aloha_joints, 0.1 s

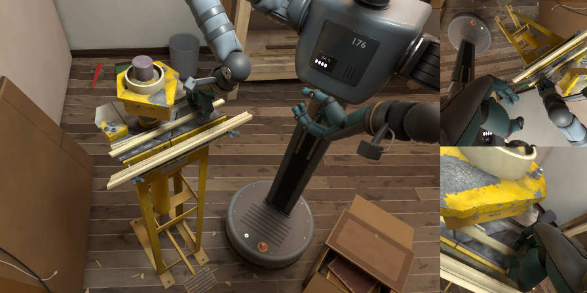R joints -51 141 35 134 -87 82 11, 311 -249 1035, 15 6 -99, -33 -94 -11, 2, tips 17 34 106, 19 57 107, 6 45 63, -10 43 56, -22 42 51. L joints 115 61 -106 129 144 -50 124, 286 -4 1222, -26 -97 0, 0 0 100, 30, tips 15 -24 124, 23 -69 125, 6 -69 125, -10 -40 66, -21 -39 60. Torso joints 836. Camera 776 98 1650, -53 -31 -79, -58 81 8
[2.009, 1.071, -1.847, 2.250, 2.521, -0.872, 2.167, 0.31, 0.015, -0.024, 0.124, 0.023, -0.069, 0.125, 0.006, -0.069, 0.125, -0.010, -0.040, 0.066, -0.021, -0.039, 0.060, -0.897, 2.457, 0.608, 2.330, -1.519, 1.432, 0.192, 0.02, 0.017, 0.034, 0.106, 0.019, 0.057, 0.107, 0.006, 0.045, 0.063, -0.010, 0.043, 0.056, -0.022, 0.042, 0.051, 0.836]

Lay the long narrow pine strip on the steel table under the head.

[2.009, 1.071, -1.847, 2.250, 2.521, -0.872, 2.167, 0.31, 0.014, -0.024, 0.124, 0.023, -0.068, 0.125, 0.006, -0.068, 0.126, -0.010, -0.040, 0.065, -0.021, -0.039, 0.060, -0.919, 2.465, 0.599, 2.324, -1.539, 1.421, 0.204, 0.00, 0.019, 0.045, 0.101, 0.021, 0.046, 0.101, 0.006, 0.045, 0.063, -0.011, 0.042, 0.056, -0.022, 0.042, 0.051, 0.836]
